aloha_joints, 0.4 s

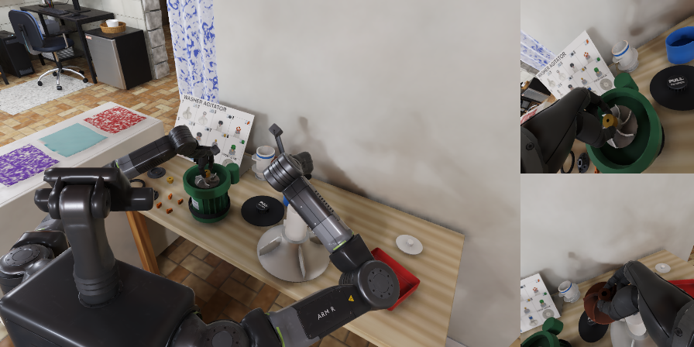R joints 93 43 -56 111 -136 86 -62, 611 -158 366, 55 56 -62, 71 -70 0, 11, tips 15 29 124, 15 64 125, 7 45 63, -10 43 56, -22 42 51. L joints 89 28 -64 78 49 -83 46, 672 162 198, 0 0 -100, -100 -6 0, 9, tips 14 -30 123, 19 -64 125, 7 -44 68, -9 -40 60, -21 -39 54. Torso joints 191. Base. Camera -158 -365 928, 74 28 -61, 37 -93 2
[1.554, 0.488, -1.118, 1.354, 0.855, -1.454, 0.802, 0.09, 0.014, -0.030, 0.123, 0.019, -0.064, 0.125, 0.007, -0.044, 0.068, -0.009, -0.040, 0.060, -0.021, -0.039, 0.054, 1.618, 0.758, -0.986, 1.933, -2.375, 1.503, -1.082, 0.12, 0.015, 0.029, 0.124, 0.015, 0.064, 0.125, 0.007, 0.045, 0.063, -0.010, 0.043, 0.056, -0.022, 0.042, 0.051, 0.191, 0.000, 0.000, 0.000]

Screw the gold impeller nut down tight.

[1.545, 0.512, -1.017, 1.120, 1.383, -1.282, -0.262, 0.00, 0.020, -0.060, 0.112, 0.020, -0.035, 0.112, 0.007, -0.044, 0.064, -0.009, -0.041, 0.058, -0.021, -0.040, 0.052, 1.622, 0.757, -0.984, 1.932, -2.373, 1.506, -1.083, 0.00, 0.018, 0.051, 0.117, 0.019, 0.041, 0.117, 0.007, 0.045, 0.063, -0.010, 0.043, 0.057, -0.022, 0.042, 0.050, 0.190, 0.000, 0.000, 0.000]
